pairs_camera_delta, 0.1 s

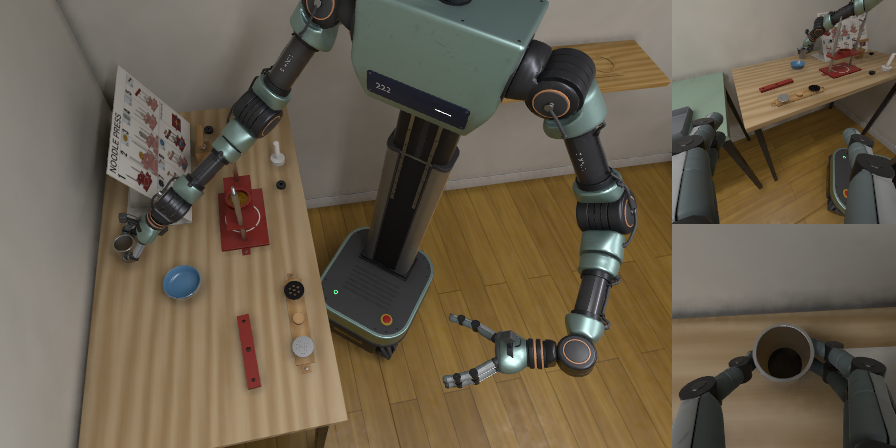R -584 63 1238, -73 48 49, -19 -83 52, 49, tips 0 -34 145, 12 32 147, -12 32 147. L 254 270 957, -91 5 40, 23 -74 63, 126, tips 0 75 145, 12 -74 147, -12 -74 147. Base. Camera 1152, 5 -54 -84

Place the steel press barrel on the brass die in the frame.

R: position x=+5 y=-11 z=-25 rotation rx=-0.2 ry=-0.5 rz=-0.3 grip=-15 thumb thumb_x=+0 thumb_y=+23 thumb_z=-7 index index_x=+0 index_y=-19 index_z=-5 middle middle_x=+0 middle_y=-19 middle_z=-5 | L: position x=+0 y=+0 z=+0 | base forward=+0 left=+0 turn_left=+0.0
